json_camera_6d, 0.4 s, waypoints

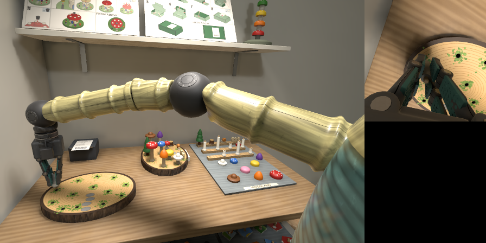R -449 196 669, -4 96 29, 90 -9 42, 12. Base. Camera 480, 4 -96 -29
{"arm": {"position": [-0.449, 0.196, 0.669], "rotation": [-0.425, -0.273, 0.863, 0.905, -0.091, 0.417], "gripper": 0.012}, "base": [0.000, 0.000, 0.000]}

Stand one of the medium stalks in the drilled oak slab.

{"arm": {"position": [-0.450, 0.214, 0.674], "rotation": [-0.425, -0.278, 0.862, 0.905, -0.091, 0.417], "gripper": 0.000}, "base": [0.000, 0.000, -0.001]}
